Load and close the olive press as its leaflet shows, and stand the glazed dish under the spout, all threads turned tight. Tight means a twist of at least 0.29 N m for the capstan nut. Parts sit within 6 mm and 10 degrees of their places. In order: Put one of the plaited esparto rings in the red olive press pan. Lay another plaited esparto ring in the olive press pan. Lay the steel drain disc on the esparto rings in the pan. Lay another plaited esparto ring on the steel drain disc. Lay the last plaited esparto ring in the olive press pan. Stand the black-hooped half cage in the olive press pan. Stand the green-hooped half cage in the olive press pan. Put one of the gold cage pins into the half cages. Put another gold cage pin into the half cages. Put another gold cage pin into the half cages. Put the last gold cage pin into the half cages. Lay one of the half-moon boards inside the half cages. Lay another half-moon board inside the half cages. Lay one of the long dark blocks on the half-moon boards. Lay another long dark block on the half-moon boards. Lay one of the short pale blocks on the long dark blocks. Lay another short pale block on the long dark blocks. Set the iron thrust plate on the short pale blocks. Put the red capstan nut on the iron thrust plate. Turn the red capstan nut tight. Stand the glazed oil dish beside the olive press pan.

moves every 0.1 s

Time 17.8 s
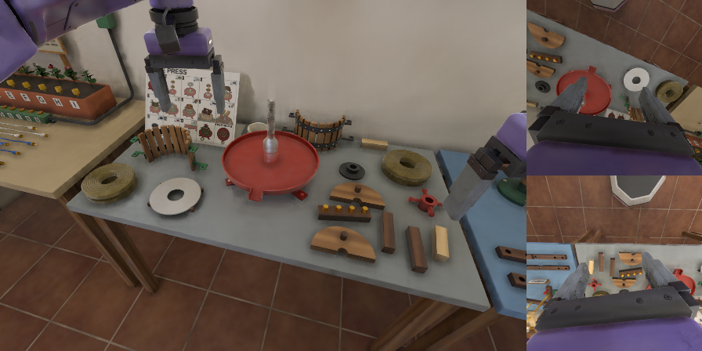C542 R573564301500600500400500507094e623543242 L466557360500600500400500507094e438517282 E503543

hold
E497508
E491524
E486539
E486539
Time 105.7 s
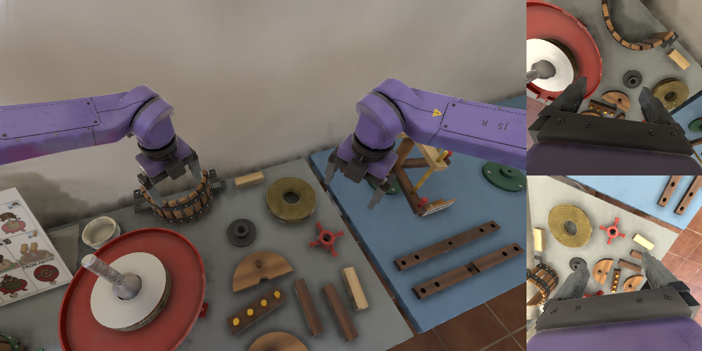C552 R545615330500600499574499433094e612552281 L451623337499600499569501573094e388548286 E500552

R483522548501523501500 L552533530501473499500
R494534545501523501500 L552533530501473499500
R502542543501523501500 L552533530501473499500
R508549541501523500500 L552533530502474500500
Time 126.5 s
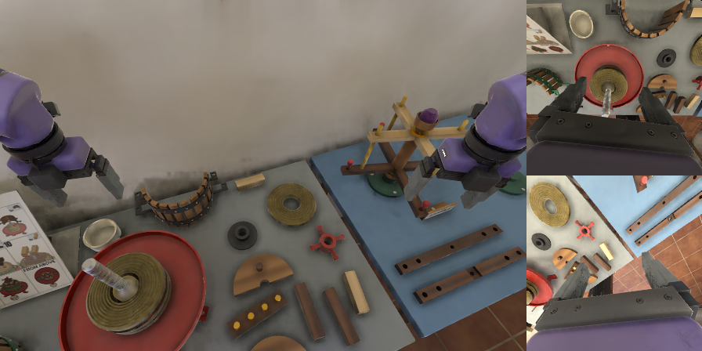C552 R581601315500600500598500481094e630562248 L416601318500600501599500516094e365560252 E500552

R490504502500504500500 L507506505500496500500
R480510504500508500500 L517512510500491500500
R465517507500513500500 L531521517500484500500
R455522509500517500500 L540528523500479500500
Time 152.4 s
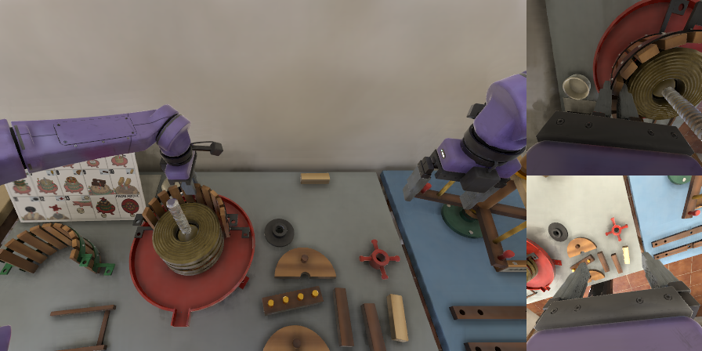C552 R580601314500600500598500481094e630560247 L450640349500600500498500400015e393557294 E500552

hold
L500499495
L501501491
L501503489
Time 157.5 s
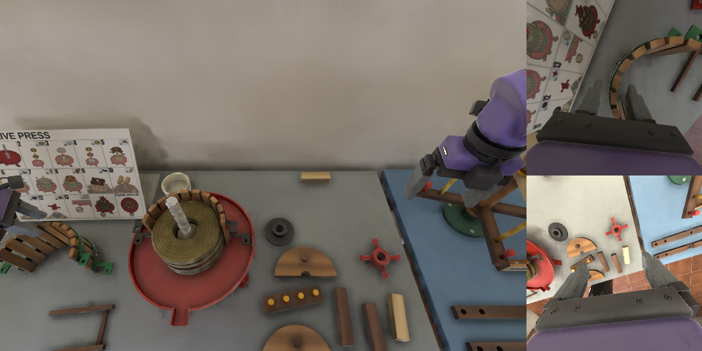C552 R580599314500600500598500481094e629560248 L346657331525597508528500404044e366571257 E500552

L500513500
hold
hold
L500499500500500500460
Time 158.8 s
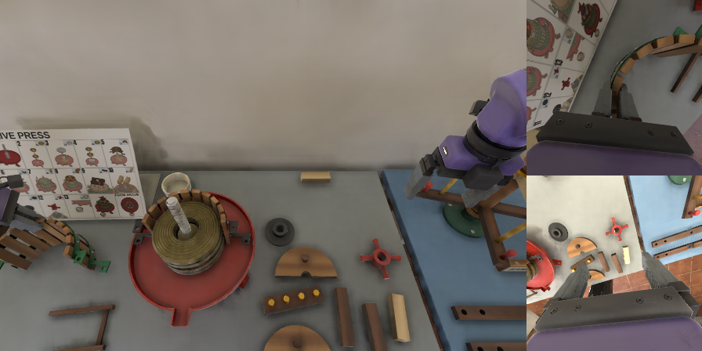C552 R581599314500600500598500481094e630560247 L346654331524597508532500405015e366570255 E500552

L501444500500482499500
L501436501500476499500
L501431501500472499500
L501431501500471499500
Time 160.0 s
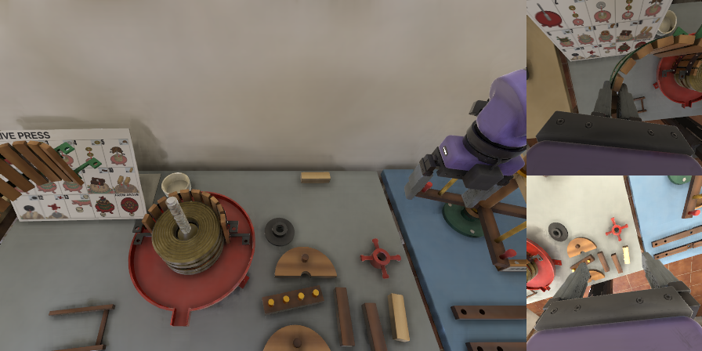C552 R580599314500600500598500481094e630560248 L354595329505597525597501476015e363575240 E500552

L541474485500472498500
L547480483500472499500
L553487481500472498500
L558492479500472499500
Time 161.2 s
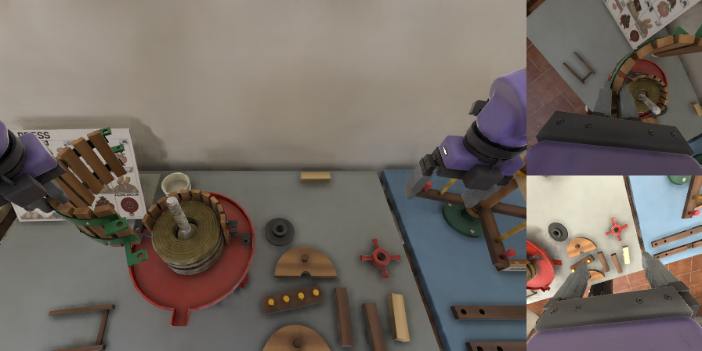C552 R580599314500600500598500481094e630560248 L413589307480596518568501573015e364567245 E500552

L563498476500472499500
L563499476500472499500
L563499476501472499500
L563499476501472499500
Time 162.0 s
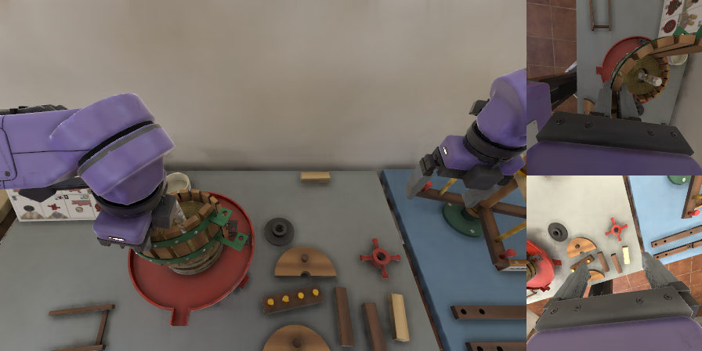C552 R580599314500600500598500481094e629559248 L453593291474596501505500600015e383542277 E500552

L517546492501472500500
L508555495501473499500
L503555499500478500500e500534518
L501550502500485500500
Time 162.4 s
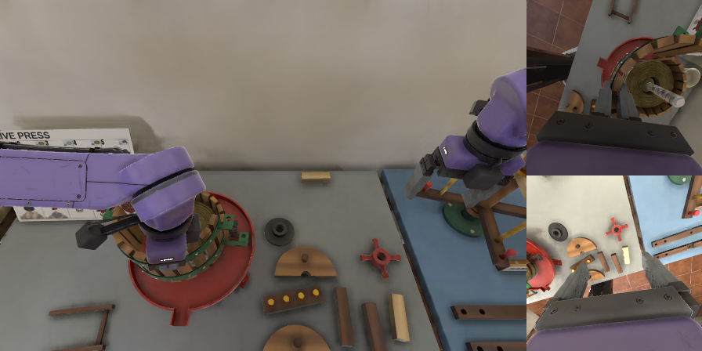C552 R580599314500600500598500481094e630560248 L456612290475597493475500597015e386551286 E500552

L501544505
L501542507501497500500
L501541508
L500539509
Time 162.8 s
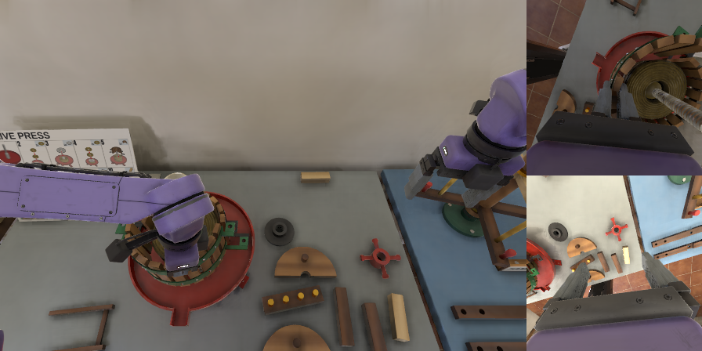C552 R580599314500600500598500481094e629560248 L456628293476597493470500596015e386560289 E500552

L500535508500500501500
L500528507
L501517504
hold
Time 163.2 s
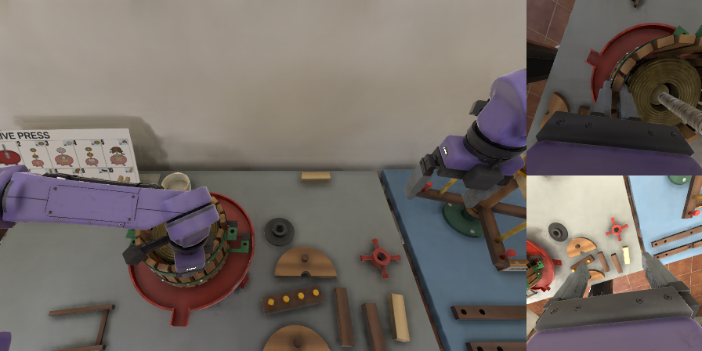C552 R580599314500600500598500481094e629560247 L456638295476597492471501596015e388565291 E500552

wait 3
L500498500501500501500
hold
hold
L500499503501499501500
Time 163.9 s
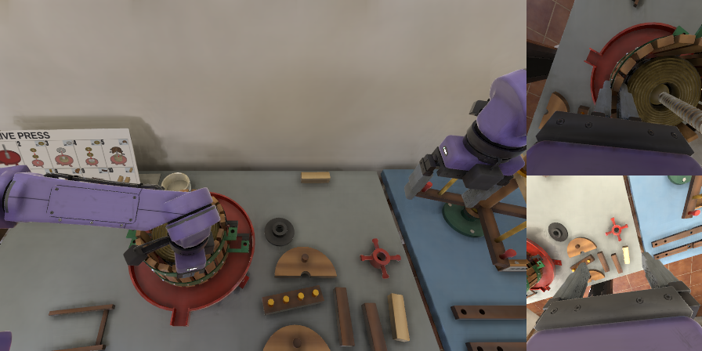C552 R580599314500600500598500481094e629560248 L456638295476597492471500596015e388565291 E500552

L500500507
L500502510
L501503509501499501500
L501505505
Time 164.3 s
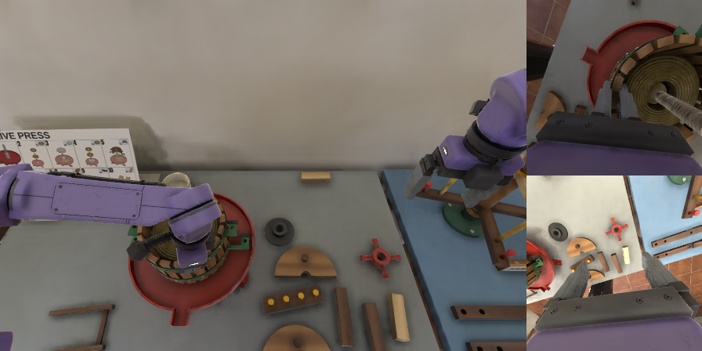C552 R580599314500600500598500481094e629560248 L456639297475597492470500595015e389565292 E500552

L500505502
L500504500
hold
hold
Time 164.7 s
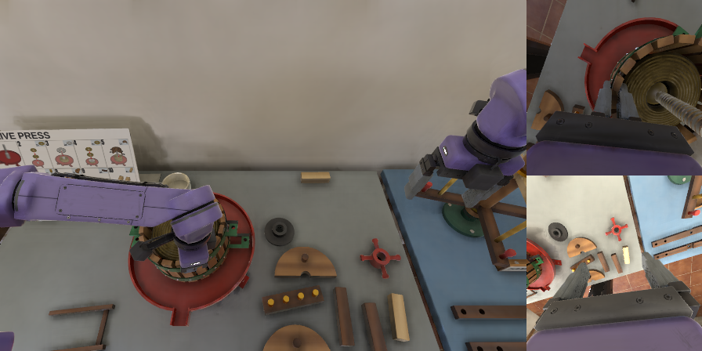C552 R580599314500600500598500481094e629560248 L456641298476597493469499595015e389566293 E500552

hold
R493508497499504500460 L500495500499500500510
R485516493498509500460 L500487500499500500509
R473528487497516501463 L500474500
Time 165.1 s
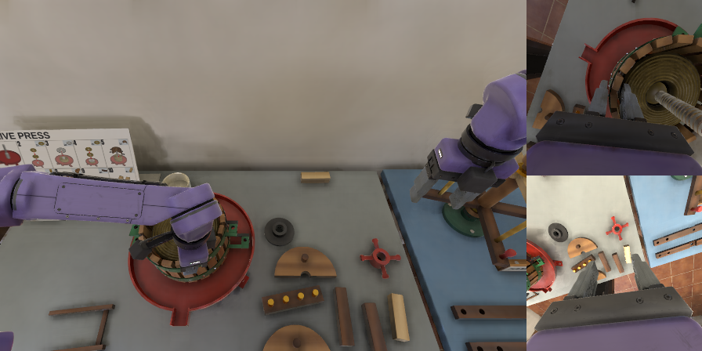C552 R578602313500600499597500477054e629559248 L456639298476597492469500595024e389566292 E500552

R465537483496521502500 L499464500500503500500
R459543480495525502500 L499454501500510499500
R456546479495527503500 L498449502500518498500
R455547479496527503500 L490453504501524497500
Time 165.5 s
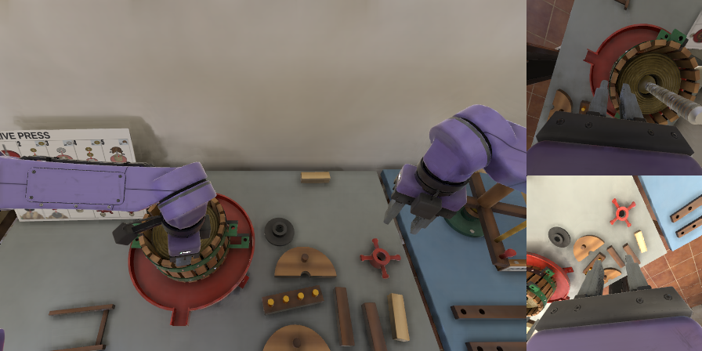C552 R565616307498600494587499451040e628558254 L456625299476597495479500598024e387558289 E500552

R454547479496527504500 L479462507501527496500
R454547479496527505500 L463477511500529496500
R453547479496527505500 L449489515499529496500
R453547479497527505500 L440498517499530496500
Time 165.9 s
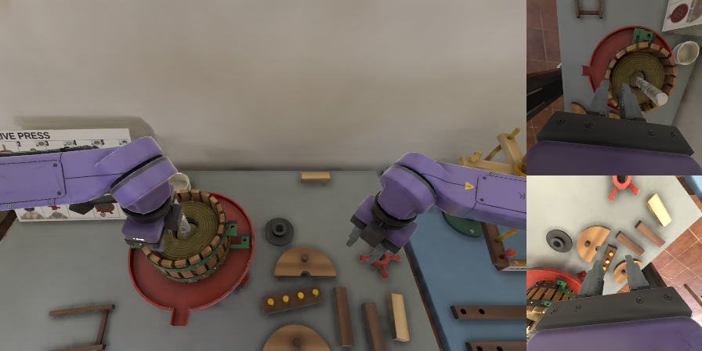C552 R549633300491599491567499425040e624559264 L445614302481598503513500599024e376554275 E500552

R453547480497527505500 L437500517499530496500
R453547481498528506500 L438499515499531497500
R454547481498527506500 L439497511498531497500
R458546482499525506500 L441495505498531497500
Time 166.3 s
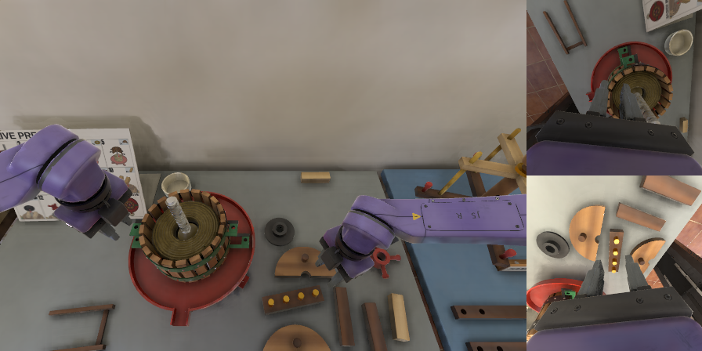C552 R532650294483598492538499408040e617564278 L424614308489599507549499587024e365566252 E500552

R464545485499521505500 L443493499497530497500
R475539490500515504500 L446490491497530498500
R486532495500508503500 L448487484497531498500
R495519498 L451484475496531499500e504521456
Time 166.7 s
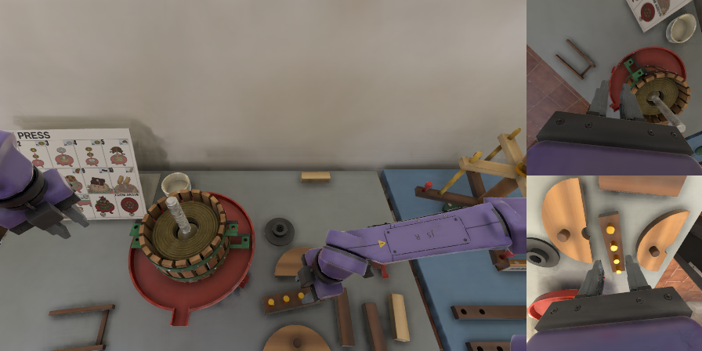C552 R522664289477597495519499402040e610573287 L405610306496600507577499563024e364579234 E500552

L454481468496531499500
L457479463495529500500
L461478461496527499500
L469481466496523500500
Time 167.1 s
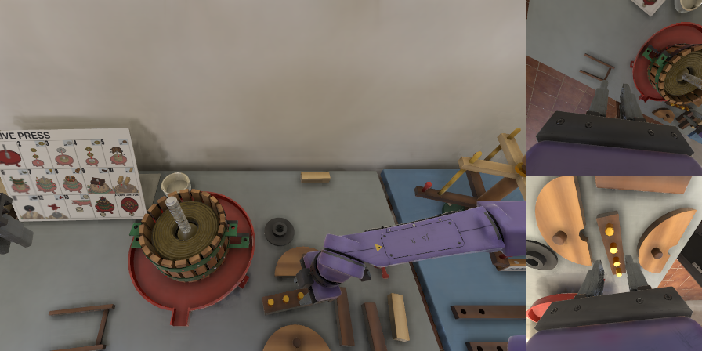C552 R522666289476597495518500402040e610575287 L389603294500600503595499531024e366582219 E500552

L477485474497517500500
L487492485497510501500
hold
hold
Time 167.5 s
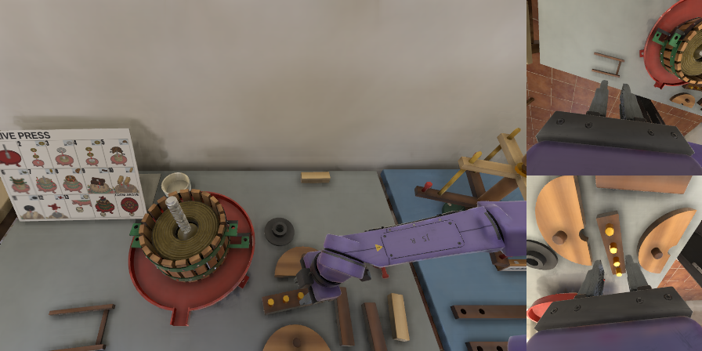C552 R522666290476597496518500402040e610575287 L383599288500600501599500516024e368580213 E500552

L500500500
hold
R500502500
R501510500
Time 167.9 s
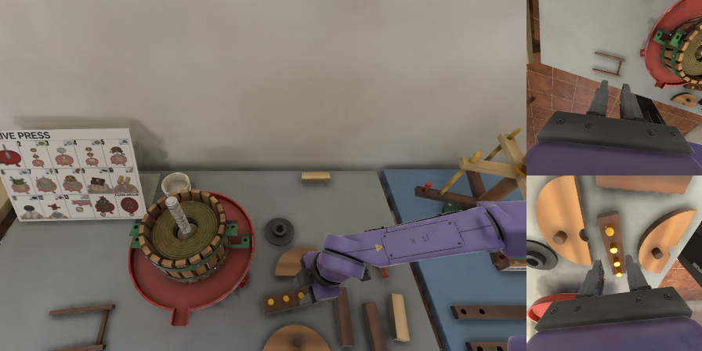C552 R522666290476597496519500402040e610575287 L383599287500600500599500516024e367580213 E500552

R501519500
R501525500
R500527500
R500523500
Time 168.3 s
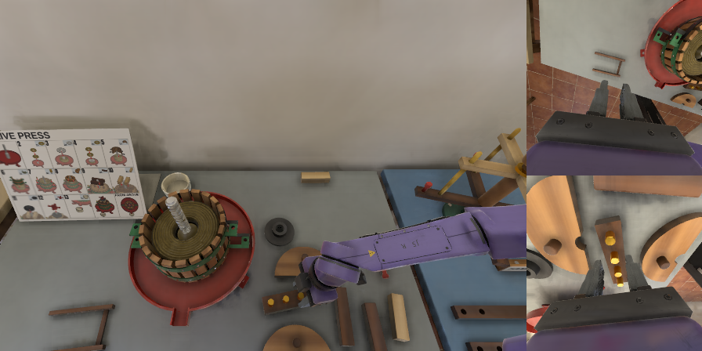C552 R522675289476597495519500402040e608579288 L383599287500600500599500516024e367580213 E500552

R500519499
hold
R501505500
hold
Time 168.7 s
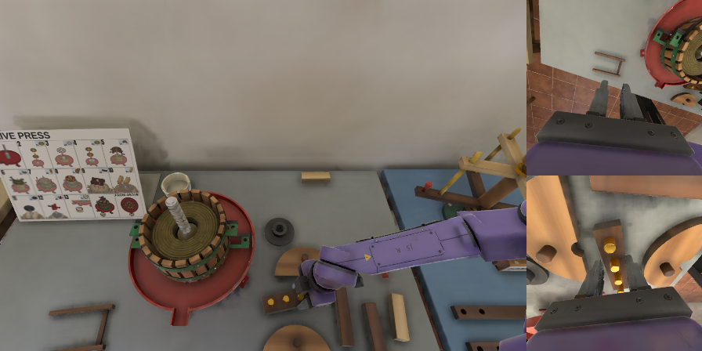C552 R522679289476597495519500402040e607582289 L383599287500600500599500516024e367580213 E500552

R500500500500500500460
hold
hold
hold
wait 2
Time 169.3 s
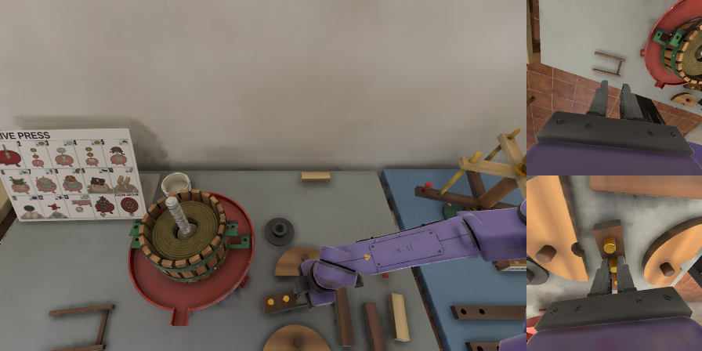C552 R522679289476597495519500402015e607582289 L383599287500600500599500516024e367580213 E500552

R500493500
R500487500
R500481501
R499481502500501500500
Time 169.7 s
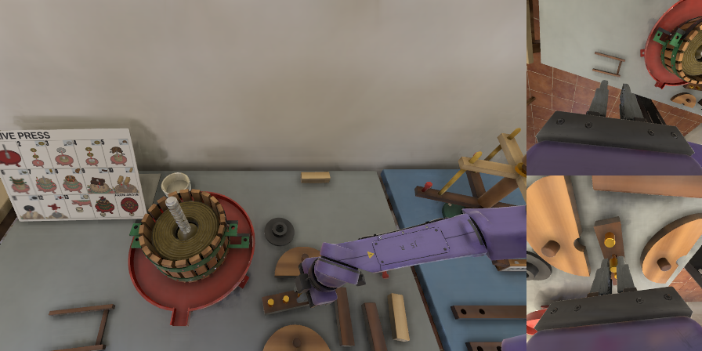C552 R522674290476597495519500402015e608580289 L383599287500600500599500516024e367580213 E500552

R492481507500502500500
R484481514500503500500
R474477523500504500500
R467474531500505500500
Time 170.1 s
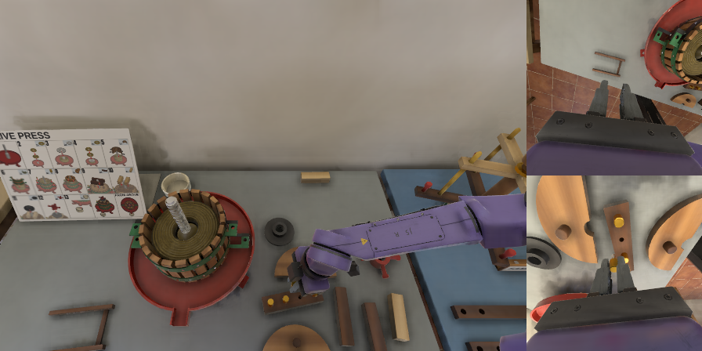C552 R516667295476597496514500401015e605577291 L383599287500600500599500516024e367580213 E500552

R462470535500506500500
R461469536500506500500
R460468536500507500500
R461469536501507500500
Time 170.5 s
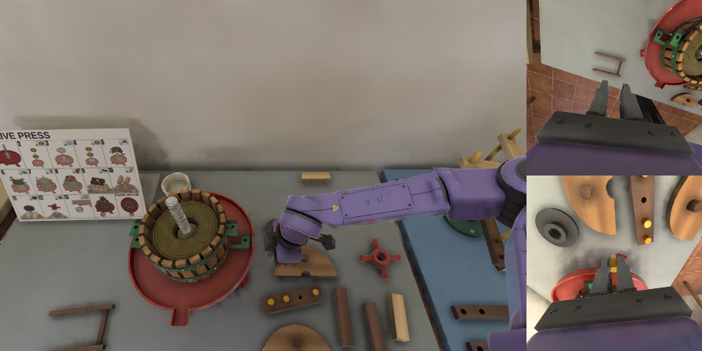C552 R502656308476597498507500400015e595573298 L383599287500600500599500516024e367580213 E500552

R462470535501506501500
R464473532501506501500
R470482526500505501500
R476494518
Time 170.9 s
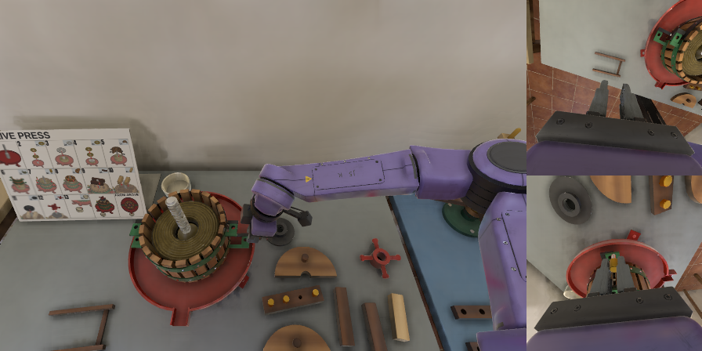C552 R490648319476597500500500400015e584570303 L383599287500600500599500516024e368580213 E500552

R483506511500502500500
R488511505
R494510502
hold
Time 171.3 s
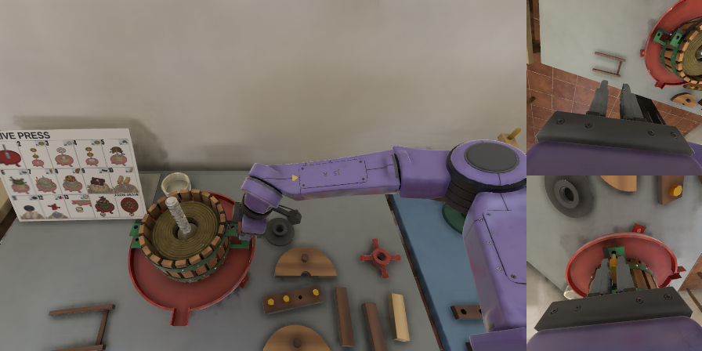C552 R486651321476597500498500400015e578572305 L383599287500600500599500516024e368580213 E500552

R500501500
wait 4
R500501500
R500503499
R500506499
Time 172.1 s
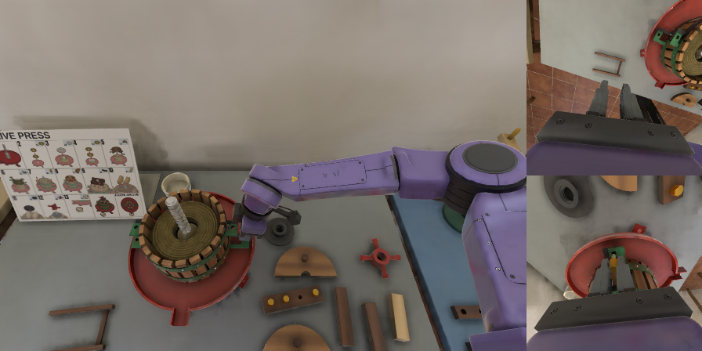C552 R486652321476597500499500400015e578573305 L383599287500600500599500516024e367580213 E500552

R500507499
R500507499
R500507499
R500507500
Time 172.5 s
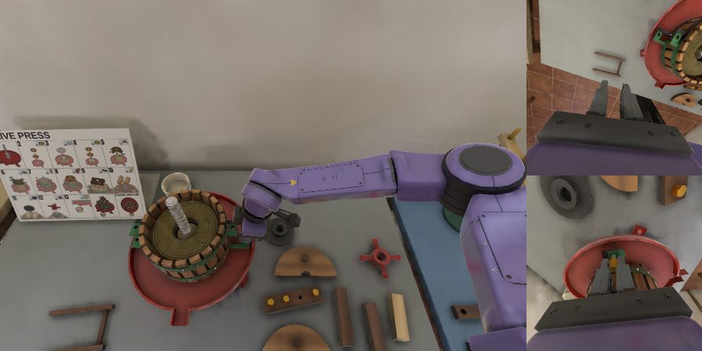C552 R486654321476597500499500400015e578574305 L383599287500600500599500516024e367580213 E500552

R500507500
R500507500
R500507500
R500506500
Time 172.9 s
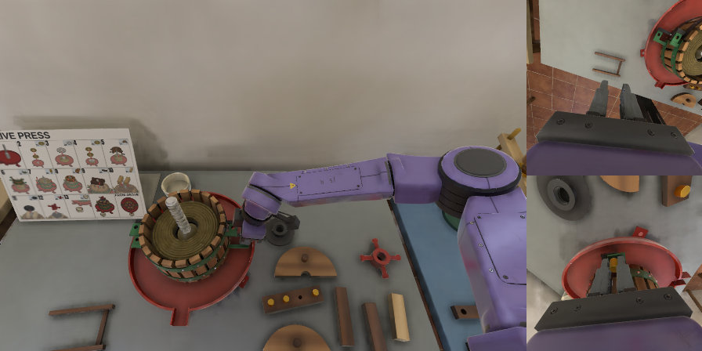C552 R486657321476597500499500400015e577575305 L383599287500600500599500516024e367580213 E500552

R500504500
R500502500
hold
hold
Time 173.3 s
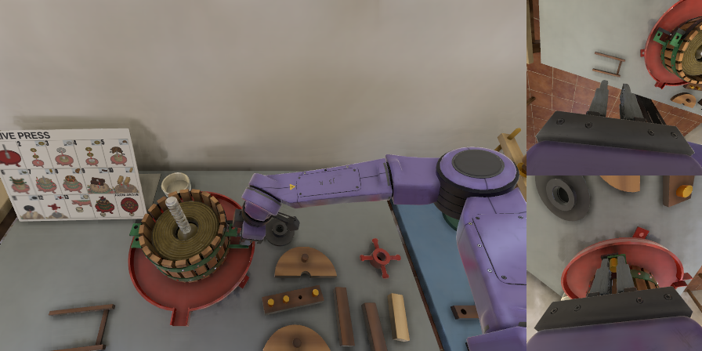C552 R486658321476597500499500400015e577576305 L383599287500600500599500516024e367580213 E500552

R502494500500500500513
R504488499
R509481497
R516479493500499500500
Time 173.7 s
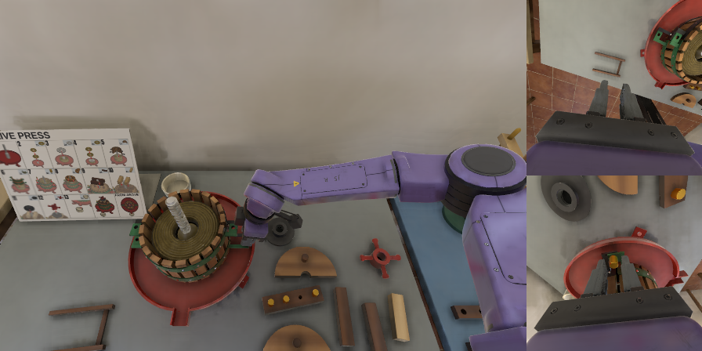C552 R488653320476597501499500400028e579574305 L383599287500600500599500516024e368580213 E500552

R527484485500497500500
R538492477500495500513
R547498470500494500500
R552500467500494500500
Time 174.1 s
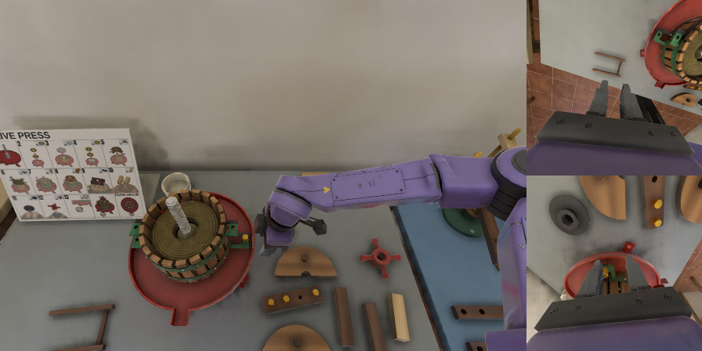C552 R501650312475597500504501400041e591571300 L383599287500600500599500516024e368580213 E500552

R554502465499493499500
R554506464499493499500
R552514465499493499500
R550521467499493500500
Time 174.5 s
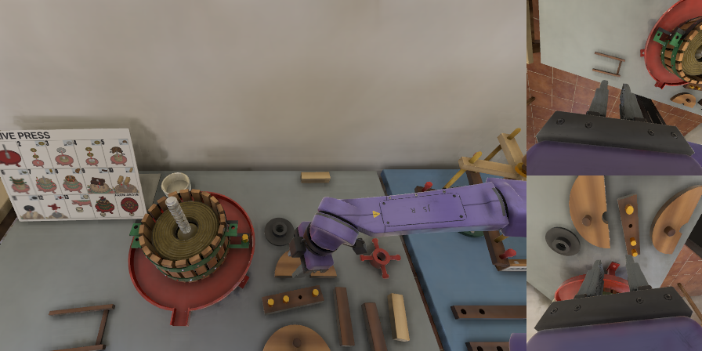C552 R520653300476597498512501401041e608569288 L383599287500600500599500516024e368580213 E500552

R544528471499494500500
R536530476500495499500
R523530484500497499500
R512526492
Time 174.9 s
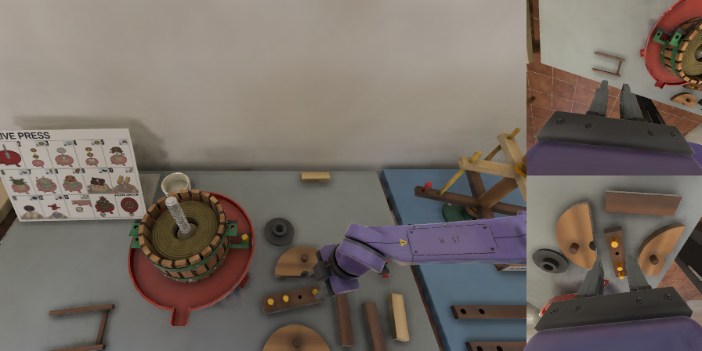C552 R531663292476597496518501402041e618573278 L383599287500600500599500516024e367580213 E500552

R504517498
R501508499
hold
hold
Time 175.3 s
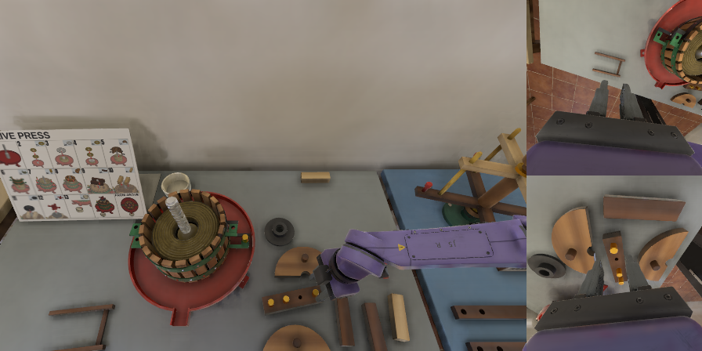C552 R532666291476597496518500402041e618575277 L383599287500600500599500516024e367580213 E500552

hold
hold
hold
R500509500
R500518499
